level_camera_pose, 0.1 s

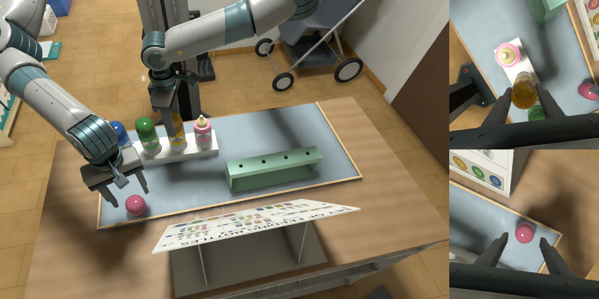R -262 669 333, 0 100 0, -87 0 -49, 76. L -156 617 552, 0 100 0, -11 0 -99, 56. Base. Camera 764, 0 80 59, 100 -1 0
R435667333500600500413500451076 L461654388500600500489500401056 B500500500

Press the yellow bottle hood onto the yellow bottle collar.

R435668333500600500413500451076 L461654388500600500489500401045
